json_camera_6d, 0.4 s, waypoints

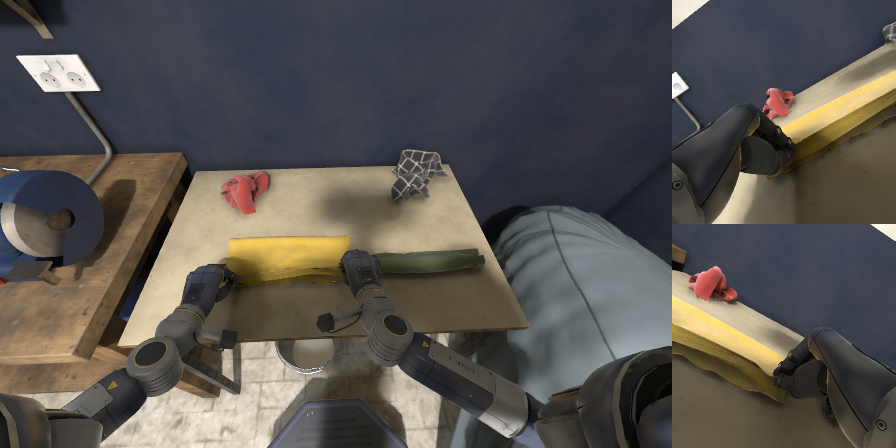R 19 106 662, -25 11 96, -5 -99 11, 0, tips 13 40 125, 20 49 125, 4 49 126, -13 47 121, -28 49 109. L -245 132 638, 15 10 98, 5 99 -10, 0, tips 15 -44 123, 23 -48 125, 4 -48 127, -13 -47 122, -28 -49 109. Base. Head -3 50. Camera 1402, 0 -64 -77
{"right": {"position": [0.019, 0.106, 0.662], "rotation": [-0.968, 0.019, -0.251, -0.047, -0.993, 0.106], "gripper": 0.000, "thumb": [0.013, 0.040, 0.125], "index": [0.020, 0.049, 0.125], "middle": [0.004, 0.049, 0.126], "ring": [-0.013, 0.047, 0.121], "little": [-0.028, 0.049, 0.109]}, "left": {"position": [-0.245, 0.132, 0.638], "rotation": [0.987, -0.065, -0.144, 0.050, 0.993, -0.105], "gripper": 0.000, "thumb": [0.015, -0.044, 0.123], "index": [0.023, -0.048, 0.125], "middle": [0.004, -0.048, 0.127], "ring": [-0.013, -0.047, 0.122], "little": [-0.028, -0.049, 0.109]}, "base": [0.000, 0.000, 0.000], "head": [-0.054, 0.872]}

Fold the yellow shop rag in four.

{"right": {"position": [0.019, 0.106, 0.662], "rotation": [-0.968, 0.019, -0.250, -0.047, -0.993, 0.106], "gripper": 0.030, "thumb": [0.015, 0.023, 0.124], "index": [0.021, 0.071, 0.125], "middle": [0.004, 0.068, 0.125], "ring": [-0.012, 0.065, 0.122], "little": [-0.028, 0.070, 0.110]}, "left": {"position": [-0.245, 0.132, 0.638], "rotation": [0.988, -0.065, -0.142, 0.050, 0.993, -0.105], "gripper": 0.029, "thumb": [0.015, -0.023, 0.124], "index": [0.022, -0.069, 0.125], "middle": [0.004, -0.071, 0.125], "ring": [-0.012, -0.065, 0.121], "little": [-0.028, -0.071, 0.109]}, "base": [0.000, 0.000, 0.000], "head": [-0.055, 0.871]}
